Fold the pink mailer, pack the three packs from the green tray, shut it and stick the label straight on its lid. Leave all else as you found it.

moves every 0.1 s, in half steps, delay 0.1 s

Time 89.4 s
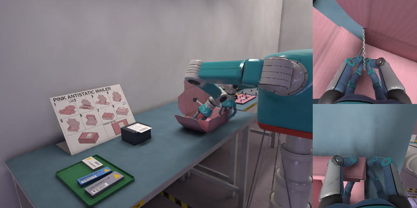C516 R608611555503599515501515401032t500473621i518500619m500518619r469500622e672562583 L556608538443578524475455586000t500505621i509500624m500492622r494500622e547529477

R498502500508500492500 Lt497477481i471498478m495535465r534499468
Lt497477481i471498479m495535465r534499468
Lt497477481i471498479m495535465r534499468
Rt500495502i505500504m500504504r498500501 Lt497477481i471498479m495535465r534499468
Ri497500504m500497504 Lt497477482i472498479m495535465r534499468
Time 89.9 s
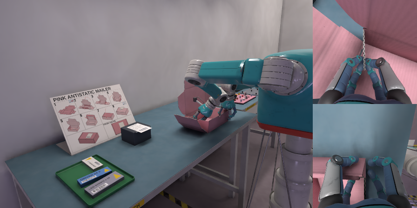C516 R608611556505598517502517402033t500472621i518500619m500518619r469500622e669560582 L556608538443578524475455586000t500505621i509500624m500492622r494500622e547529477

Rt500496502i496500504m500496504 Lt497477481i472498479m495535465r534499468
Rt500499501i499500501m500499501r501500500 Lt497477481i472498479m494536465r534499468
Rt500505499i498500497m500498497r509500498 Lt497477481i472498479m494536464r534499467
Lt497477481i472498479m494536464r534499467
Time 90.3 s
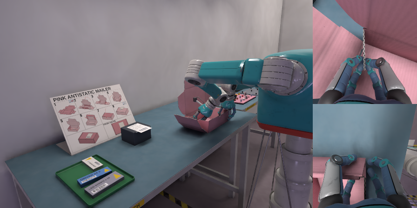C516 R608611556505598517502517402036t500468623i517500623m500517623r467500623e669560582 L556608538443578524475455586000t500505621i509500624m500492622r494500622e547529477

Lt497477481i472498479m494536464r534499467
Lt497477481i472498479m494536464r534499467
R500498500498500500500t500503500i499500500m500499500r506500499 Lt497477482i472498480m494536465r534499468
R502498500492500507500t500504499i498500499m500497499r507500498 Lt497477481i472498480m494536464r534499468
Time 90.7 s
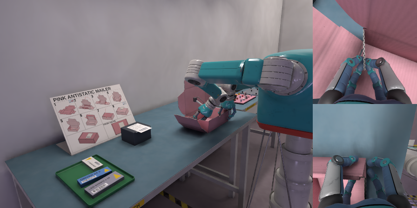C516 R608611556505598517502517401031t500472622i516500620m500516620r472500622e669560582 L556608538443579524475455586000t500505621i509500624m500492622r494500622e547529477

R503498503487500513500i496500499m500496499r508500498 Lt497477481i472498480m494536464r534499468
R505498505484498515500t500505498i496500498m500496498r509500497 Lt497477481i472498480m494536464r534499468
R505498505484498515500t500505498i495500498m500496498r510500496 Lt497477481i473498480m494536464r534499468
R505500505484498515500t500505498i496500498m500496498r511500496 Lt497477481i473498480m494536464r534499468
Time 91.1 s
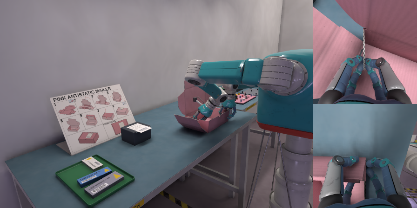C516 R608611556495600507502508400025t500474621i512500619m500512619r473500622e677561585 L556608538443579524475455586000t500505621i509500624m500492622r494500622e547529477

R507500508484498517500t500509497i492500497m500492497r516500494 Lt497477481i473498480m494536464r534499468
R507500508484498515500t500509498i492500497m500491497r517500494 Lt497477482i473498481m494536464r534499468
R507498508485500513500t500509497i492500496m500491496r519500492 Lt497477482i473498481m494536464r534499468
R505500507488500510500m500492496r521500491 Lt497477482i473498481m494536464r534499468
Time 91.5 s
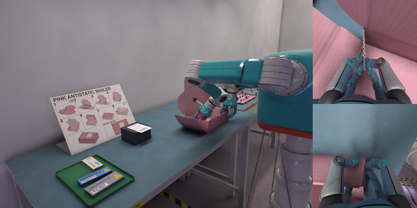C516 R609611556484599495504496400017t500478621i508500618m500509618r474500622e686563586 L556608538443579524475455586000t500505621i509500624m500492622r494500622e547529477

R507500508492500508500t500508497i493500496m500492495r523500489 Lt497477482i473498481m494536464r534499468
Rt500508497i491500495m500491494 Lt496477482i473498481m494536464r534499468
Rt500508497i491500495m500490494r524500488 Lt496477482i473498481m494536464r534499468
R503498505500502500500t500508496i490500494m500489493r525500487 Lt496477482i473498481m494536464r534498468
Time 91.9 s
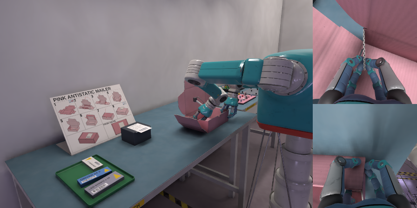C516 R609611557478597490505491401014t500480620i507500617m500507617r474500622e690563586 L556608538443579524475455586000t500505621i509500624m500492622r494500622e547529477

Rt500509496i489500493m500489492r526501486 Lt496477482i473498481m494536464r534498468
Rt500510495i488500492m500488491r527501485 Lt496477482i474498482m494536464r534498468
R504498501i487500491m500487490r528501484 L499512496t496477482i474498482m494536464r534498468
R503500488t500511495i486500490m500486490r529501483 L498510483t496477482i474498482m494536464r534498468
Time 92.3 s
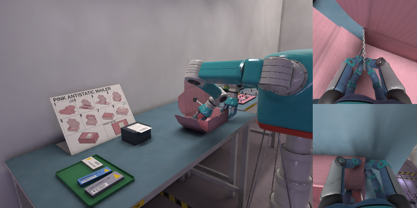C516 R609611556478597490504490401013t500480620i506500617m500507617r474500622e690564586 L556608538443579524475455586000t500505621i509500624m500492622r494500622e547529477

R502500474t500512495i485500490m500485489r531501482 L499508467t496477482i474498482m494536464r534498468
R501498457498500500500t500513494i484500489m500484488r532501481 L500506455500498498500t496477481i474498482m493536463r534498468
R498500452t500514493i484500488m500484488r532502481 L501504451t496477481i475498482m493536463r534498467
R498500461i483500487m500483487r532502480 L499502459t496477481i475498483m493536463r534498468
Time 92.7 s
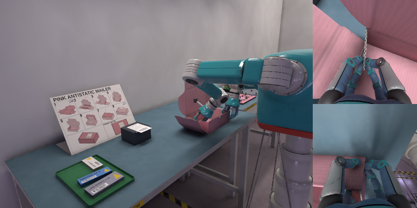C516 R609611549478597489504490401013t500480620i506500617m500506617r475500622e688565585 L556608530443578524475455586001t500506621i508500623m500492622r494500622e543528474

R500500473t500515492i482500486m500482486r533502479 L502500472t498483488i482498489m495529475r526499479
Rt500516492i481500486m500481485r534502478 L505498487t499495497i494499497m498510495r509500495
R499500494t500517491i481500485m500481484r534502477 L506496499t500501500i501500500m500499500r499500500
Rt500518490i480500484m500480483r535502476 L507494504t500502500i502500500m500498500r498500500
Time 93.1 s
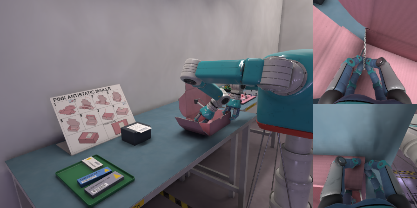C516 R609611546478597489504490401013t500480620i506500616m500506617r476500622e686566584 L556608528443579524475455586003t500507622i510500624m500491623r493500623e542527473

Rr535502476 L508490500t500500499i499500500m500500499r500500499
Rr535502476 L518478492t500500499i500500499m500499499r499500499
R500500498t500519489r534500478 L530466486t500507500i507500499m500493500r492500500
L538452488t500511500i509500497m500490500r489500500
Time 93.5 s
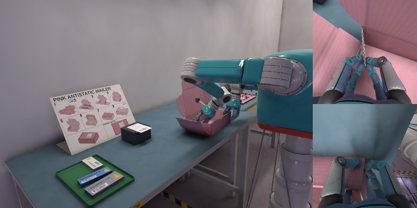C516 R609611546478597489504490401012t500480620i506500616m500506617r476500622e686566584 L560604526444579524474455586009t500510622i513500624m500488622r490500622e542525473

L539444498502494492500t500508501i506500498m500494501r493500501e507464506
L535436526511476459500t500511501i510500499m500489501r489500501
L531434554520458427500t500514501i514500501m500485501r485500501
L531442572525450413500m500488500r487500500
